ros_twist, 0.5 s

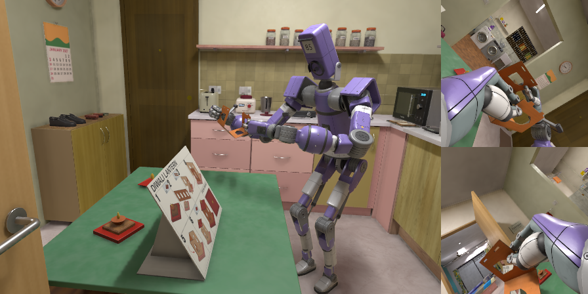R 635 -184 1102, 34 94 0, 84 -31 44, 0, tips 15 38 124, 21 50 125, 4 49 125, -13 46 122. L 558 -44 1074, -32 -95 4, -95 31 -2, 0, tips 15 -40 124, 22 -51 126, 4 -51 123, -13 -49 122. Base. Camera 1402 1024 1303, -52 -82 -25, -85 53 2

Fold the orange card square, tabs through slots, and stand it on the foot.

right_twist: {linear: {x: -0.016, y: 0.012, z: -0.012}, angular: {x: -0.26, y: -0.66, z: -0.07}}
right_gripper: {position: 0.000}
right_thumb: {thumb_x: 0.000, thumb_y: 0.000, thumb_z: 0.000}
right_index: {index_x: 0.000, index_y: 0.000, index_z: 0.000}
right_middle: {middle_x: 0.000, middle_y: 0.000, middle_z: 0.000}
right_ring: {ring_x: 0.000, ring_y: 0.000, ring_z: 0.000}
left_twist: {linear: {x: 0.076, y: -0.010, z: -0.014}, angular: {x: 0.20, y: 0.60, z: -0.14}}
left_gripper: {position: 0.000}
left_thumb: {thumb_x: 0.000, thumb_y: 0.000, thumb_z: 0.000}
left_index: {index_x: 0.000, index_y: 0.000, index_z: 0.000}
left_middle: {middle_x: 0.000, middle_y: 0.000, middle_z: 0.000}
left_ring: {ring_x: 0.000, ring_y: 0.000, ring_z: 0.000}
cmd_vel: {linear: {x: 0.000, y: 0.000}, angular: {z: 0.000}}
